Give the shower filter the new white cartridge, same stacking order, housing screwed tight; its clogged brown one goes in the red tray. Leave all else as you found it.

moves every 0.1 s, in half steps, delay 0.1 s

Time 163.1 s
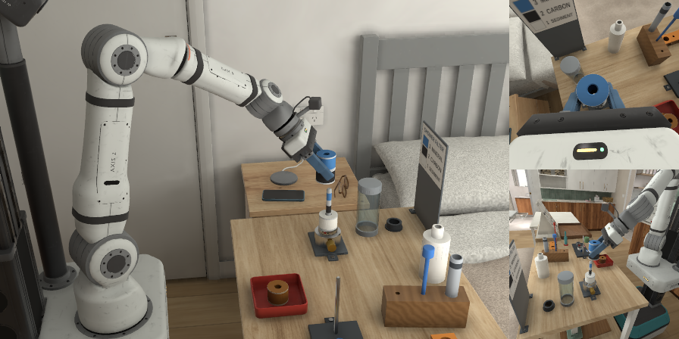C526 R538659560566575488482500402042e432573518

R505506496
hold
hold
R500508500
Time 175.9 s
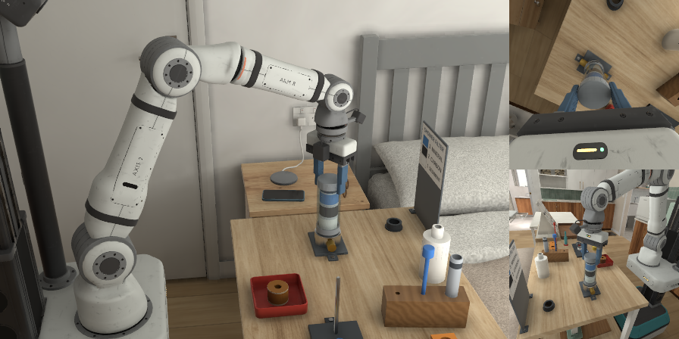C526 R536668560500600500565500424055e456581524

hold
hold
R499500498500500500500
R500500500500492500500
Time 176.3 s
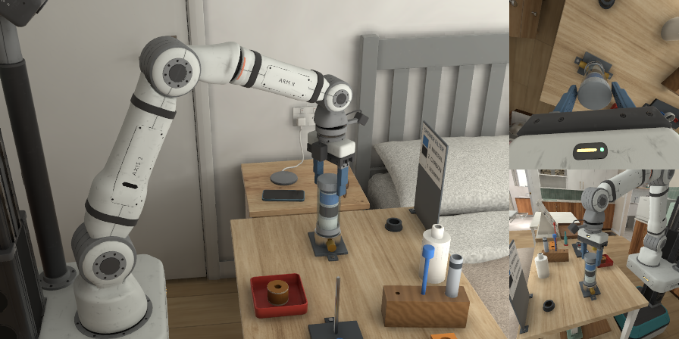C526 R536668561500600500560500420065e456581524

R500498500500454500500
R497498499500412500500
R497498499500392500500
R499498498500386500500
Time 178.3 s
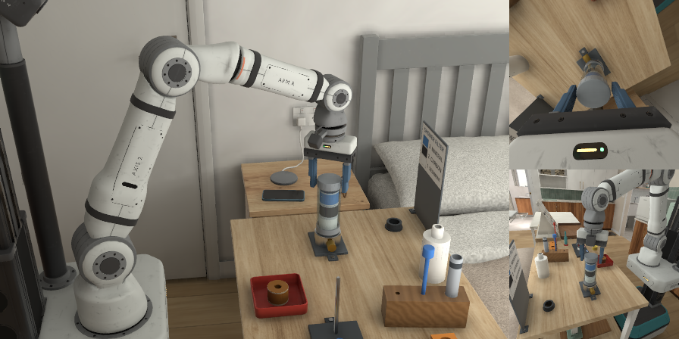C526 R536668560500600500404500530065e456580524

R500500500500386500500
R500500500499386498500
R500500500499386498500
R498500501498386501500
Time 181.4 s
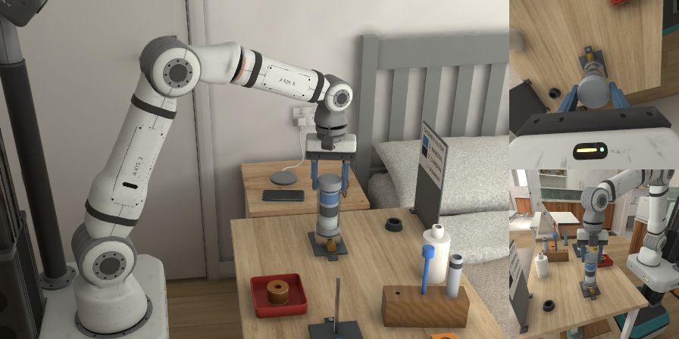C526 R536668560499600500402499521055e456581524

R498502501501616497500
R498502501501616497500
R498502501501616497500
R498502501500616500500
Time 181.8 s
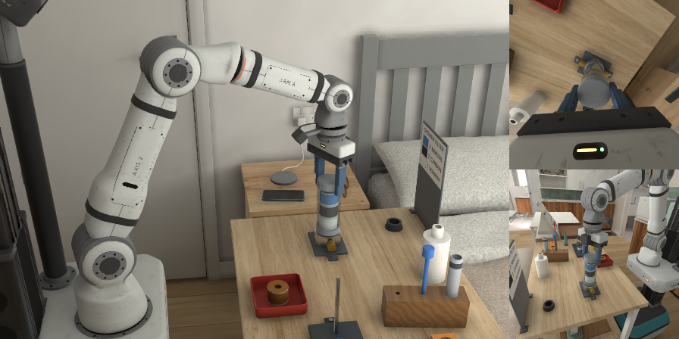C526 R536668560499600500450500587055e456581524

R498502501500614500500
R498502501500614500500
R498502501500616500500
R499502503500616500500
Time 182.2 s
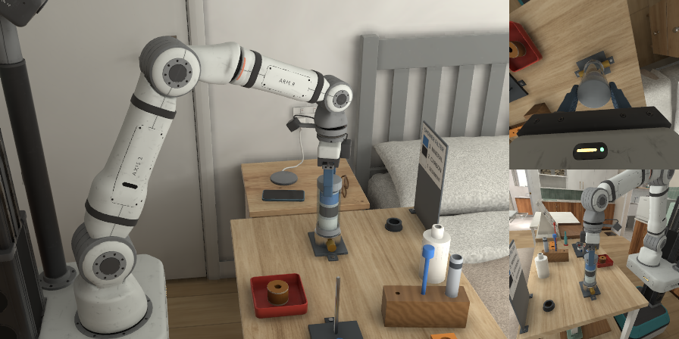C526 R536668560500600500530500595055e456580524

R499502503502614499500
R499502503502614499500
R499502503502616499500
R499502503502616499500
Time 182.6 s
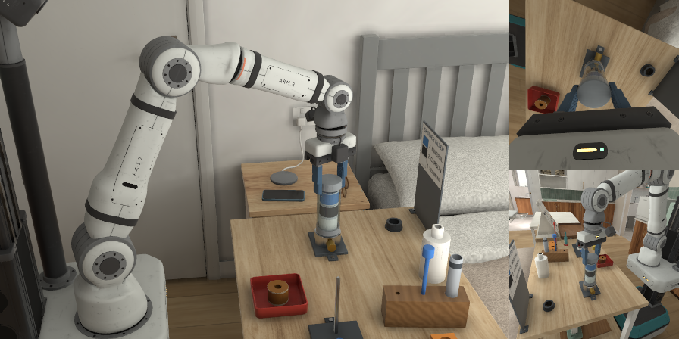C526 R536668560500600500591500542055e456581524

R499502503502616499500
R499502503502614499500
R499502503502614499500
R499502503502608499510
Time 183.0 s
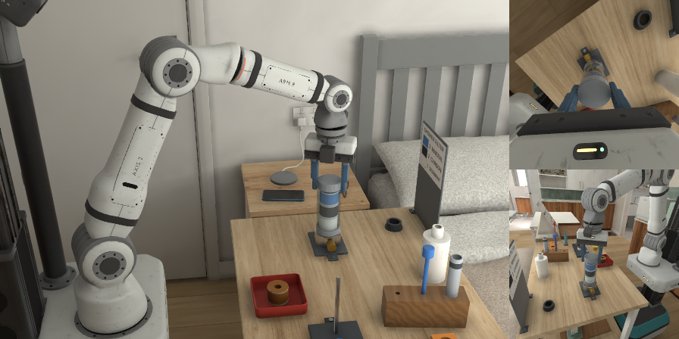C526 R536668560500600500592500460055e456581524

R499500503502570499500
hold
hold
R500500500499494498500
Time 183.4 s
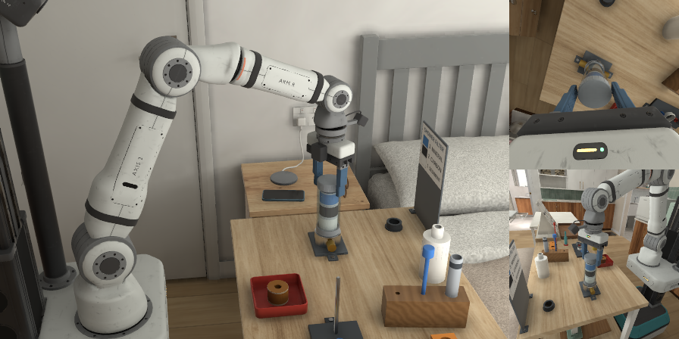C526 R536669560500600500561500420065e456581524

R500500500499466498500
R500500500500434500500
R501498497500408500500
R500500500500394500500
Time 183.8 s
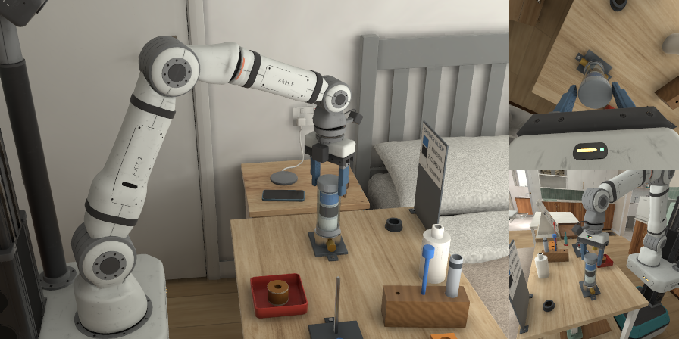C526 R536669560500600500578500437065e456580524

R500500500500388500500
R500500500500386500500
R500500500500386500500
R498498501498388501500
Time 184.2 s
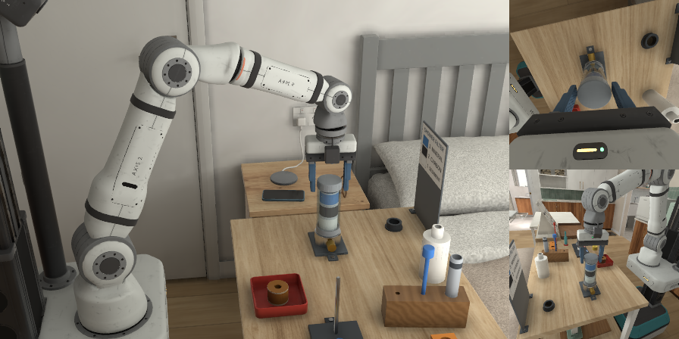C526 R536669560500600500599500512065e456580524

R500498500497398499500
R500500500500416500500
R500500500500450500500
R500500500500482500500
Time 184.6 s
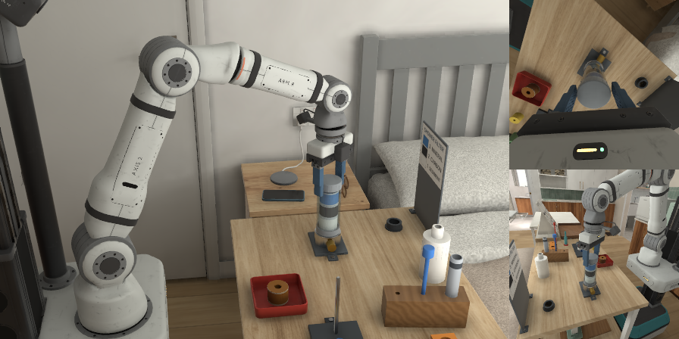C526 R536668560500600500566500575065e456580524

hold
R499500498500500500479
hold
hold
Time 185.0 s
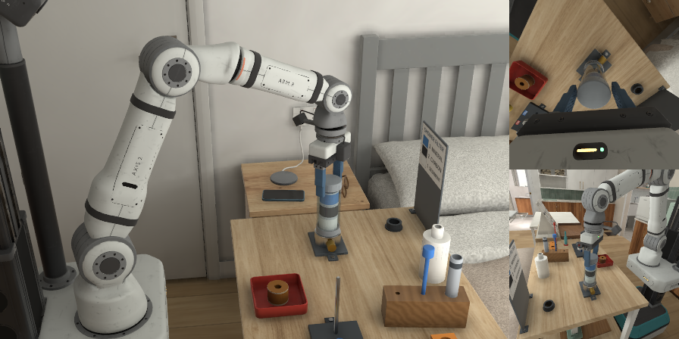C526 R536669560500600500559500581065e456580524

hold
hold
hold
R500500500500526500500
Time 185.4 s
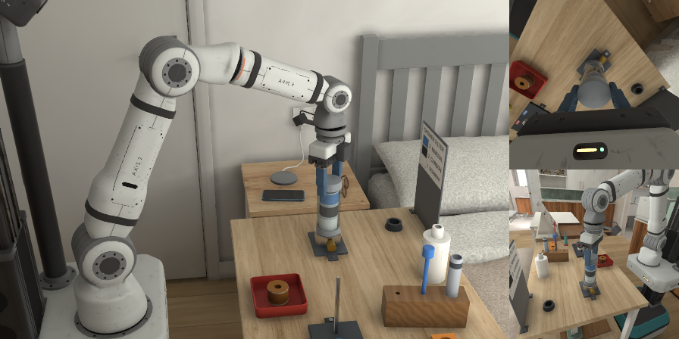C526 R536669560500600500559500581056e456580524

R500500500500552500500
R500500500500562500500
R500500500500562500500
R500500500500554500500
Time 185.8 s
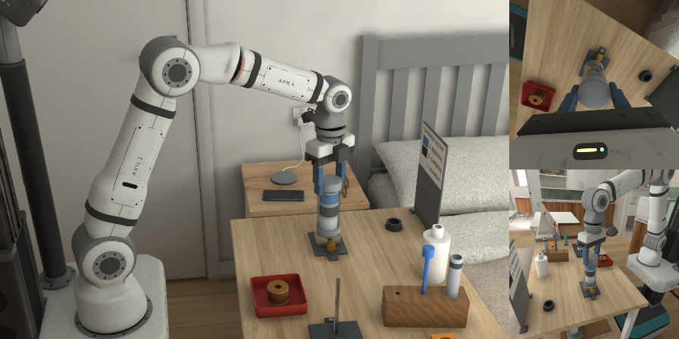C526 R536669560500600500583500555056e456580524

R500500500502546499500
R500500500502544499500
R500500500502544499500
R498500501502544499500
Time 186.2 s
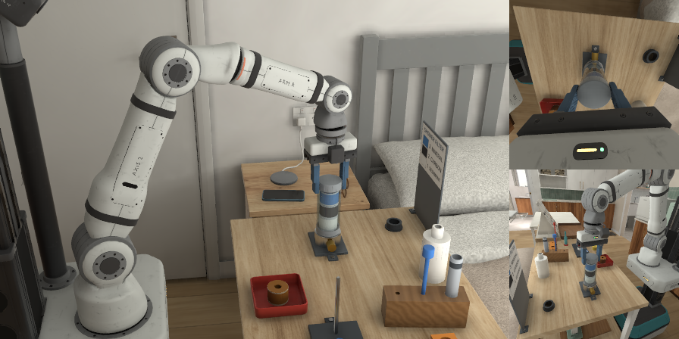C526 R536669560500600500597500523056e456580524

R498500501502542499500
R498500501502544499500
R498500501502542499500
R498500501502532499500
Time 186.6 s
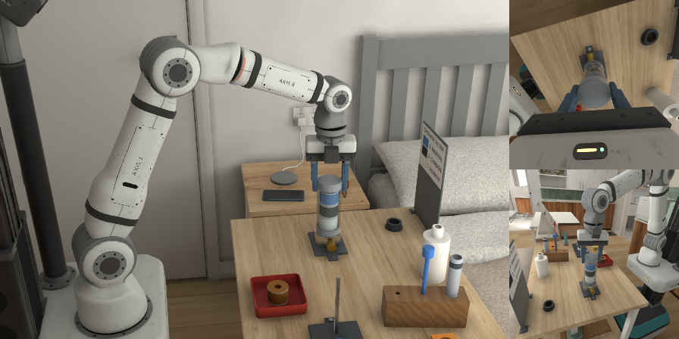C526 R536669560500600499600500493056e456581524

R500500500500498500500
R499500498
hold
hold
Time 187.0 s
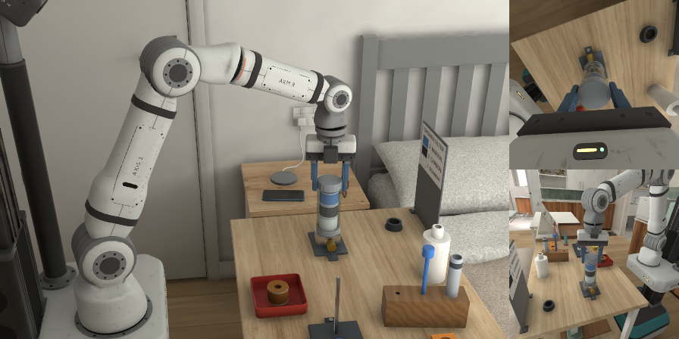C526 R536669560500600500600500491056e456581524

hold
R499500498500508500500
R499500498500518500500
R499500498500522500500
R499500498500522500500
hold
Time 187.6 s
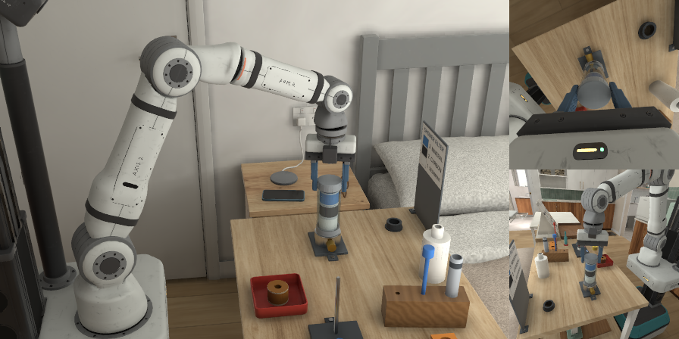C526 R536669560500600500599500484056e456581524

R498500501501512497500
hold
hold
R500500500500500500500
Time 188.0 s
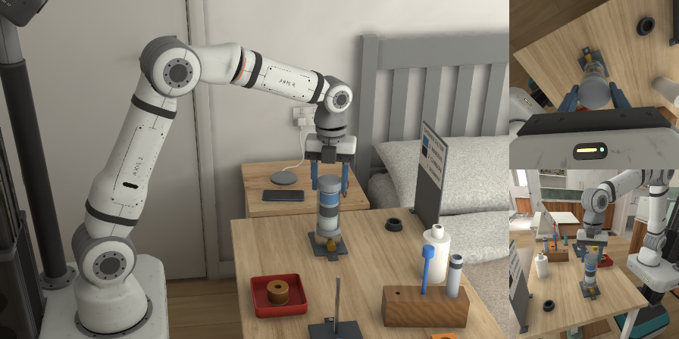C526 R536669560500600500598500479056e456581524

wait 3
R498500501500500500512
hold
hold
R500498500
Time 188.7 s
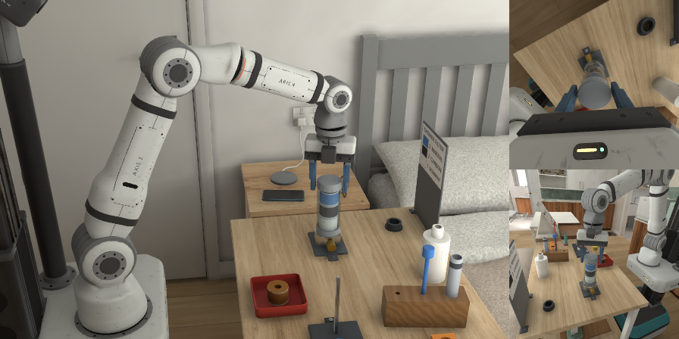C526 R536669560500600500598500479067e456581524

R502498499500500500522
R499482498500504500500
R499462498499506498500
R497438499
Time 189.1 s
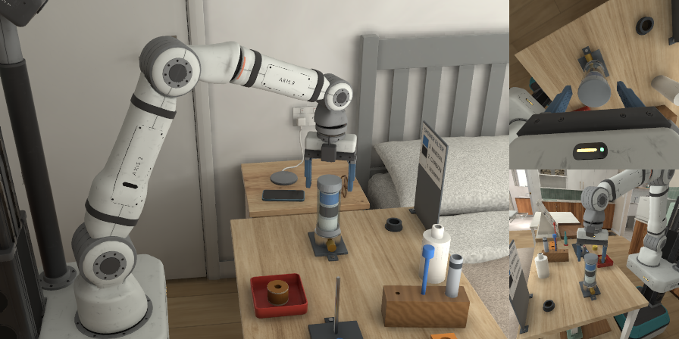C526 R536666560499600500597500477090e456580524

R495424498
R481422491
R465430484
R461448484
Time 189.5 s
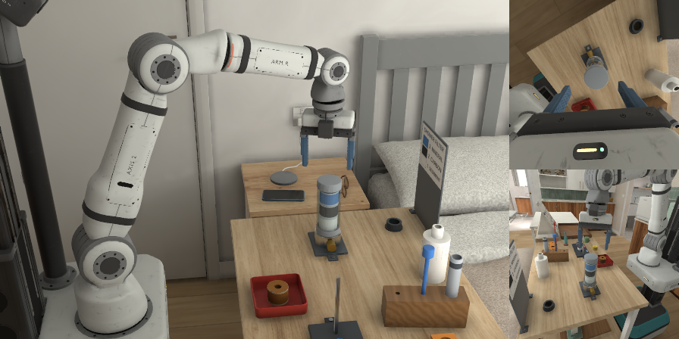C526 R533651559501600500597499476090e451578522

R469466487
R484484494
R494494496
hold
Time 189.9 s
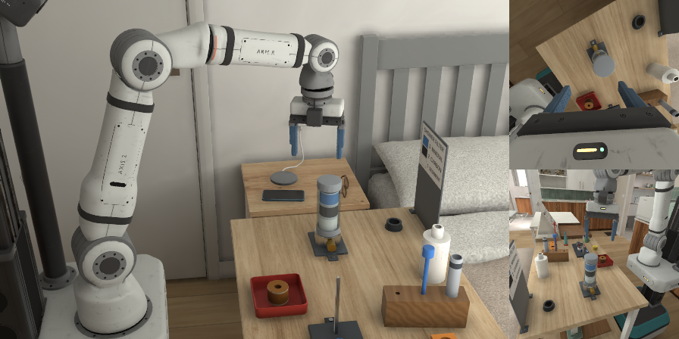C526 R528645557501600500597499476090e444575518

R500500500
hold
hold
hold
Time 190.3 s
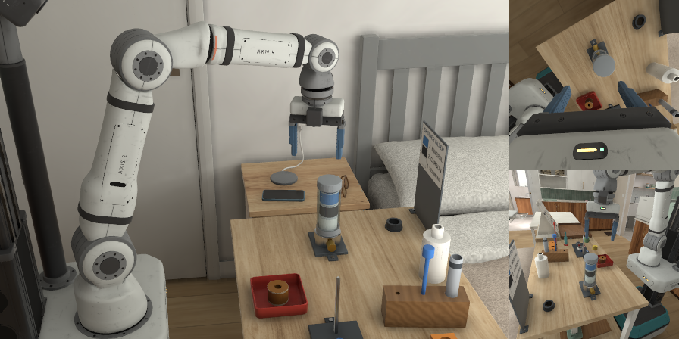C526 R528645557500600500597500476090e444575518

hold
hold
hold
hold
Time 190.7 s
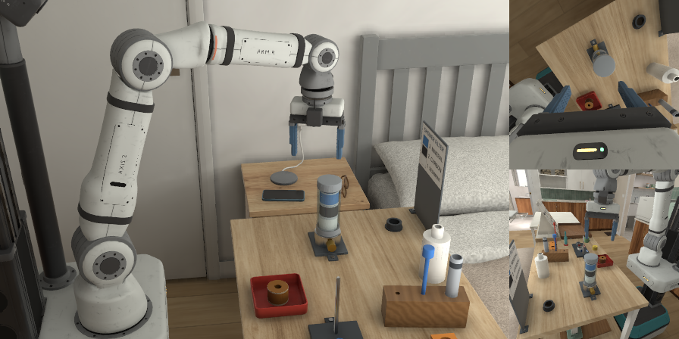C526 R528645557500600500597500476090e444575518

done
